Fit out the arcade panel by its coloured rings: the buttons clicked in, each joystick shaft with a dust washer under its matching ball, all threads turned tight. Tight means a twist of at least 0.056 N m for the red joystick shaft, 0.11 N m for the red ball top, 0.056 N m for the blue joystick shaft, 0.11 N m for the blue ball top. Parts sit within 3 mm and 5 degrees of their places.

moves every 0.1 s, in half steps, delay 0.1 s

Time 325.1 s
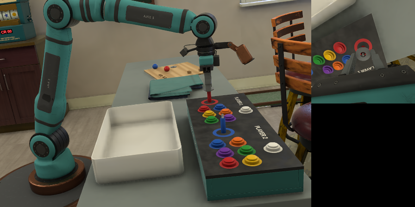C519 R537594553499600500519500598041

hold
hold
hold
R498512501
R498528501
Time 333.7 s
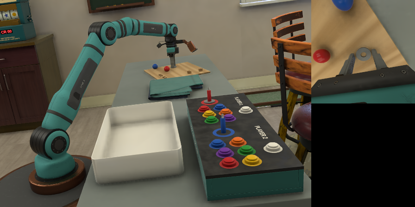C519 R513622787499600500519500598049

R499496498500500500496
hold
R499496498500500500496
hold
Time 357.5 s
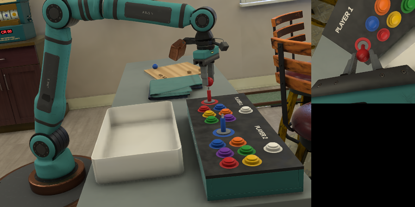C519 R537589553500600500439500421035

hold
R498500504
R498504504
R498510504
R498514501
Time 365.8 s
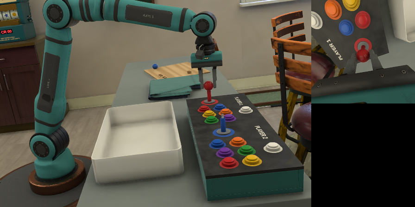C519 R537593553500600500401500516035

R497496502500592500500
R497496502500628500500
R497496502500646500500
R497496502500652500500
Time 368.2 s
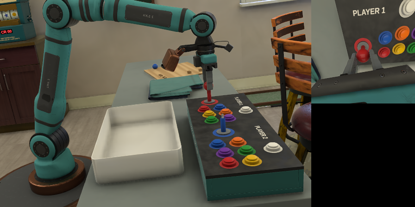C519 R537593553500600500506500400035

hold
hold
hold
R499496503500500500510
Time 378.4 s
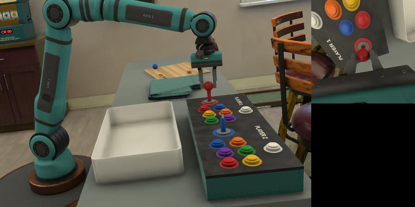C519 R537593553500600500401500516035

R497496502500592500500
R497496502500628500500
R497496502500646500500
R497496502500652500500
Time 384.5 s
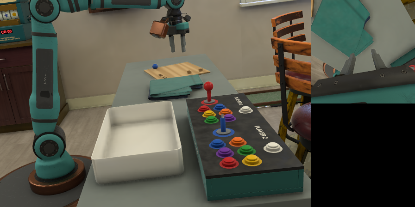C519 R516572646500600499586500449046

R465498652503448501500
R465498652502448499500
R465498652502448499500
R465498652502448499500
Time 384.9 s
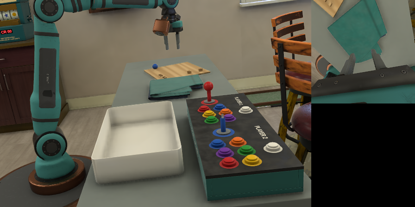C519 R511573670500600499597500475046

R465496652503448501500
R465496652501448502500
R465498652501448502500
R464498653503448501500
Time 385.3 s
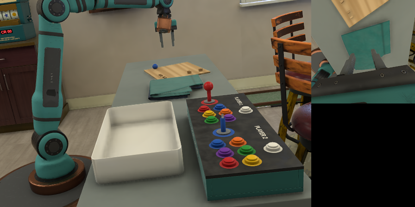C519 R506572694500600499600500503046

R464498653503448501500
R465498652503448501500
R465496652502448499500
R465498652502448499500
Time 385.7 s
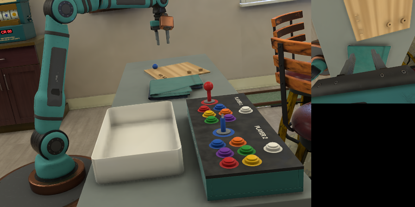C519 R500573718500600499595501531046

R464500650502448499500
R464502650501448502500
R464508650501448502500
R464514650501448502500
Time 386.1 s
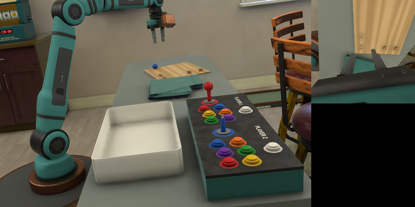C519 R495573741500600499583501557046

R466524649502448499500
R467534646502448499500
R468550641503448501500
R468564633503448501500
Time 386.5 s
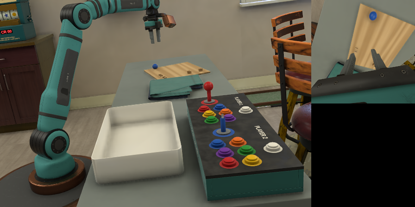C519 R489577765500600499563501577046

R472582621503448501500
R475598607502448499500
R479616585502448499500
R484626563500448500500
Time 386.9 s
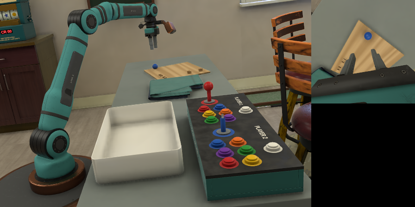C519 R485590784500600499539501592046

R489618538501448502500
R492596520501452502500
R496562505503464501500
R497528499502480499500
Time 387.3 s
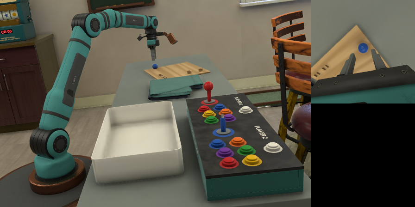C519 R484609791499600499512501599046

hold
hold
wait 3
R499496496
hold
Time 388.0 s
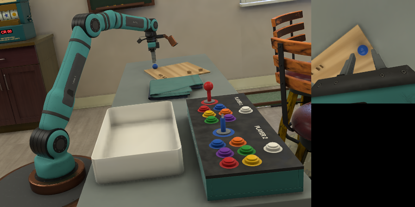C519 R483611791500600500506500600046

hold
R499496496
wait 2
R499510498
R499524498
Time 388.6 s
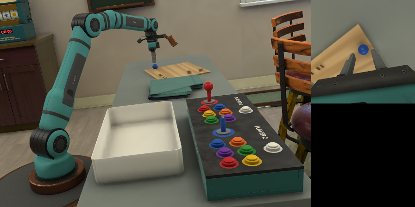C519 R484611790500600500506500600046

R499536498
R499538498
R499534498
R498528497
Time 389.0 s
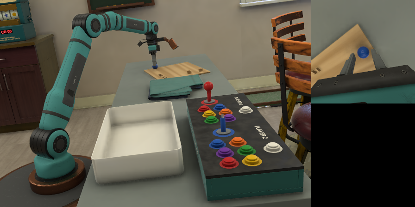C519 R484617790500600500506500600046

R499520498
hold
R499502498
hold
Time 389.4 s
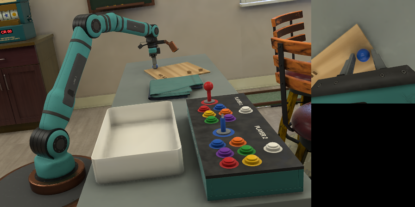C519 R484620790500600500506500600046

R498498497500500500494
hold
R499496498500500500494
hold
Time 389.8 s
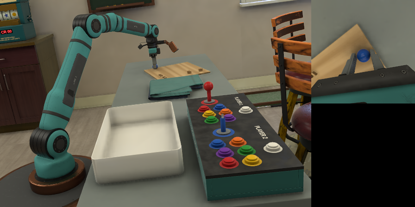C519 R484620790500600500506500600035

R499496498500500500494
hold
R499482498
R498454497
R501418490502496499500
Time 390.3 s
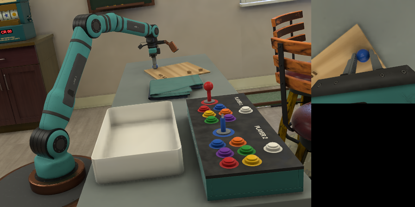C519 R484620790500600499506501600035

R502386477502486499500
R507372455500478500500
R510370431500474500500
R512384406500472500500
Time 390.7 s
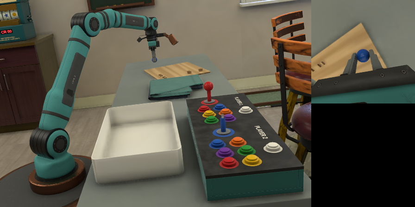C519 R484606788500600500501500600035

R517400386500472500500
R518420371500472500500
R521438360500470500500
R522454354500470500500
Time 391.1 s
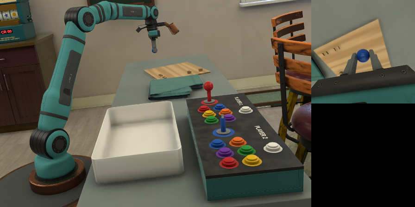C519 R487590772500600500486500599035

R521466350500470500500
R522476347500472500500
R522484347500472500500
R524490346499472498500
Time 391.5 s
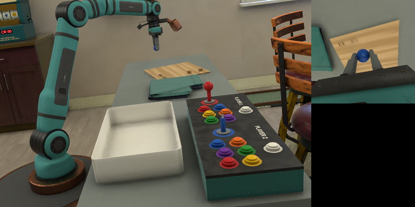C519 R491584750499600500470499595035

R524494346499470498500
R524496346499470498500
R522496344500470500500
R522496344500472500500
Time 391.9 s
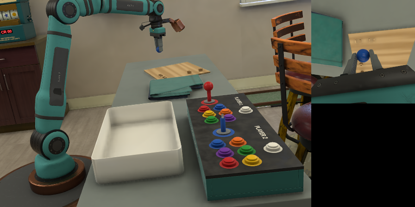C519 R494583729500600500457500590035

R524496346500472500500
R522496347499472498500
R522496347497470499500
R521498345497470499500
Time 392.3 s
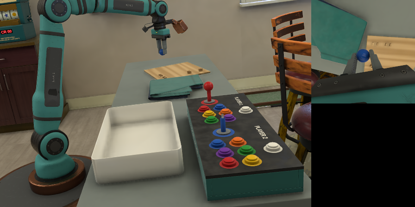C519 R499583702500600501442499581035

R522496344498470501500
R524498346500472500500
R524496346500472500500
R524496346499472498500
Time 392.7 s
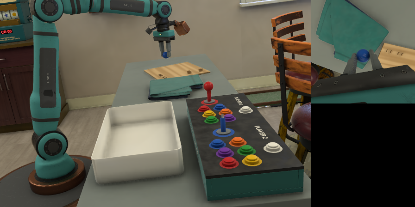C519 R503583678499600500430499571035

R524496346499472498500
R524496346499472498500
R522498347500470500500
R522498347498470501500
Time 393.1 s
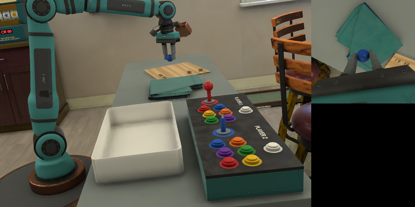C519 R507583655500600501420500559035

R522498347498470501500
R524496346497472499500
R524498346499472498500
R524498346499472498500
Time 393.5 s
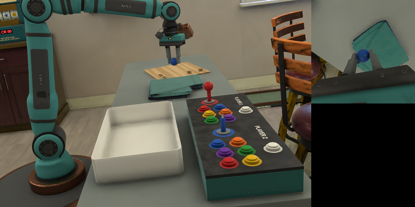C519 R511583631499600500411499545035

R524498346500470500500
R525498348498470501500
R525496348498472501500
R523496349497472499500
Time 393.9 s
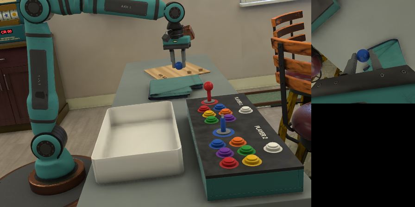C519 R515583610500600501406499533035

R522496347499472498500
R523498349499472498500
R525498348500472500500
R525498348498472501500
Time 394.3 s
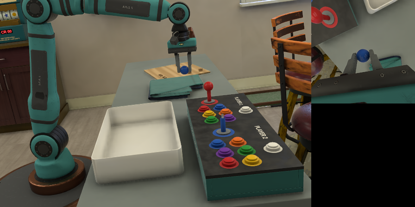C519 R519583584500600501401500516035

R525498348498470501500
R523498349497470499500
R523498349497470499500
R523498349497472499500
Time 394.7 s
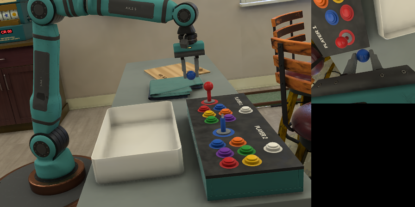C519 R523583560500600501400500500035

R523496349497472499500
R523498349498472501500
R523496349500472500500
R523498349500472500500
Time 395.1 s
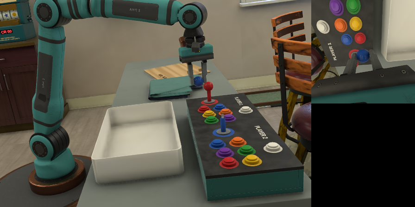C519 R527583536500600500401500484035

R523498349499472498500
R523498349497470499500
R523496349497470499500
R521500350498470501500
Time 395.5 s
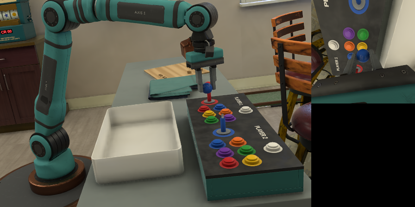C519 R532583512500600501405500469035

R522504352498472501500
R518516371498472501500
R514528400499472498500
R509530437499476498500
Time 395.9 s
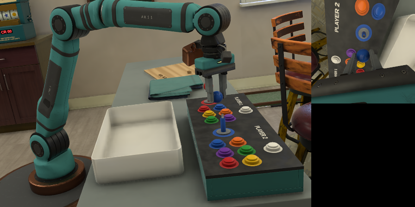C519 R536584489499600501411500454035

R504520469
hold
hold
hold
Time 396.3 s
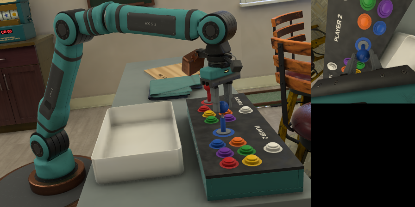C519 R537589481500600500416500445035

hold
hold
hold
R496496505
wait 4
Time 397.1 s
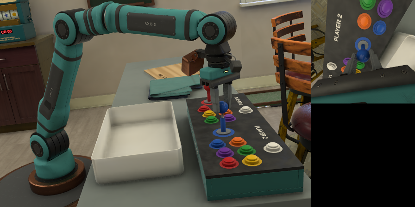C519 R537589481500600500416500445035

R498500501
R498504501
R498510501
R498512501
hold
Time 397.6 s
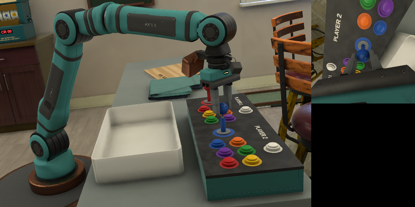C519 R537590481500600500416500445035

R498504501
hold
hold
hold
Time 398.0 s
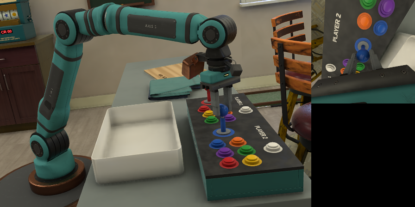C519 R537591481500600500416500445035

hold
R497502502
R497508502500506500500
R497508502500544500500
R498504501500588500500
R498502501500624500500
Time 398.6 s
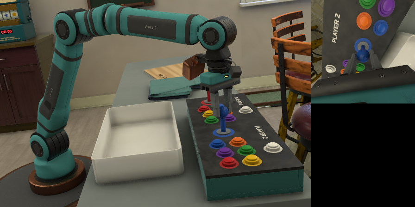C519 R537592481500600500414500449035

R498502501500642500500
R497502502500648500500
R497502502499650498500
R497502502499650498500
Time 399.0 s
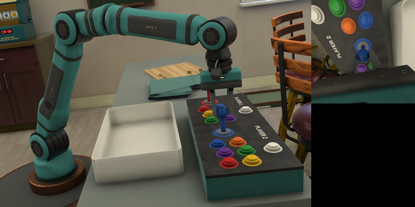C519 R537592481500600500401499516035

R498500501500650500500
R498500501500650500500
R498500501498650501500
R498500501498652501500
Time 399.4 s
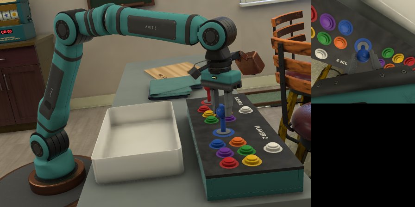C519 R537592481500600501435499576035

R498500501498652501500
R498500501498650501500
R498500501498650501500
R498500501498650501500
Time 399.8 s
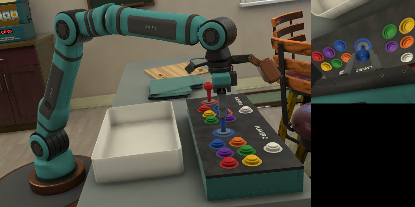C519 R537592481500600501521500598035

R498500501498650501500
R498500501498650501500
R498500501498650501500
R498500501498650501500
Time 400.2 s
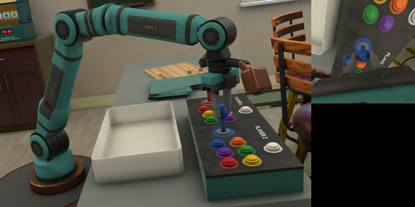C519 R537592481500600501585500552035

R498500501498650501500
R498500501498650501500
R497500502500650500500
R497500502500652500500
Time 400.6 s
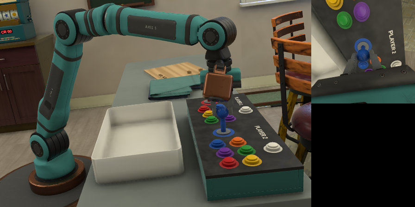C519 R537592481500600500597500475035

R497500502500652500500
R498500501501650502500
R498500501501650502500
R498500501500650500500
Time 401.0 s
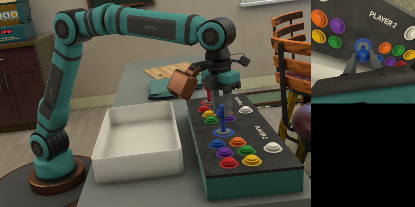C519 R537592481500600500548500412035

R497500502500644500500
R497500502500606500500
hold
hold
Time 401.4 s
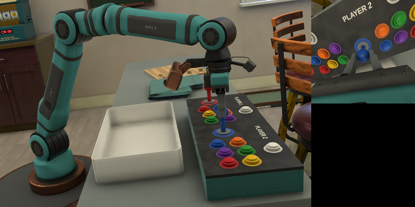C519 R537592481500600500481500402035

hold
hold
hold
R497500502500500500510
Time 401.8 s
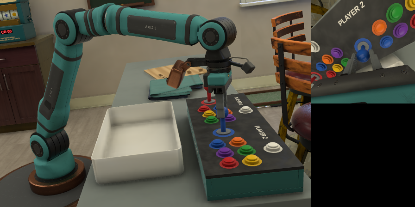C519 R537593481500600500464500407035

R497500502500500500508
hold
R498496501
R498496501500494500500
R498496501500454500500
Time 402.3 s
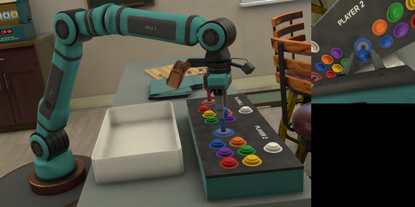C519 R537593481500600500464500407043

R498496501500410500500
R498496501500370500500
R498496501500354500500
R498496501500348500500
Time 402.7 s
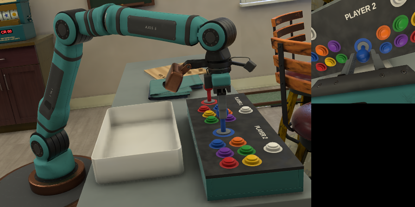C519 R537593481500600500499500400043

R497496502500346500500
R497496502500346500500
R497496502500346500500
R499496503500346500500
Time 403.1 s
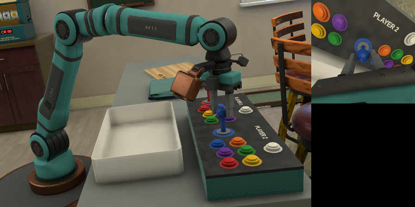C519 R537593481500600501573501432043

R499498503499346498500
R498498501499346498500
R498496501499346498500
R497496502500346500500
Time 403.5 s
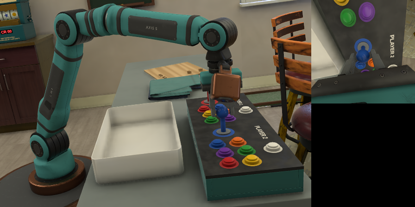C519 R537593481499600500600501508043

R497496502500346500500
R497496502500346500500
R498496501502346499500
R498496501502346499500
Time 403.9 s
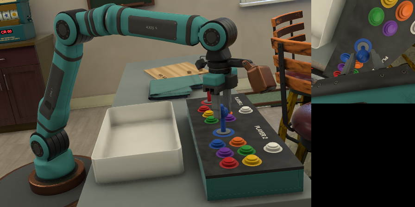C519 R537593482499600500561501580043

R498496501502346499500
R497498499502346499500
R498496501502346499500
R498496501500346500500
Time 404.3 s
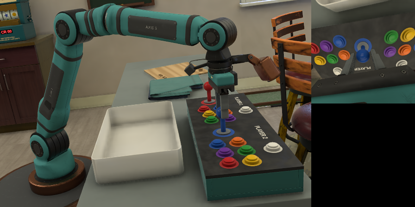C519 R537593481500600500482500598043

R498496501500354500500
R497496502500392500500
hold
hold
